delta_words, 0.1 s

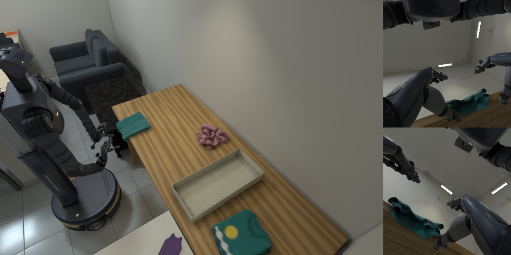R -559 1119 998, 81 -28 52, -24 -96 -15, 96, tips 14 -9 124, 21 102 125, 4 102 125, -13 103 121, -28 100 105. L -632 1115 1114, 96 -22 -15, 24 96 15, 93, tips 15 8 124, 21 -98 127, 4 -102 125, -13 -103 122, -28 -102 104. Base. Camera 1896, 0 69 72, 100 0 0

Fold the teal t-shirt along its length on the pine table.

R right 2 away 1 tipaway 0 open 1t500500500i500500500m500501499r500500501l500502500 L right 2 away 1 tipaway 0 open 1i500496499m500500500r500500500l500500500 B500500500
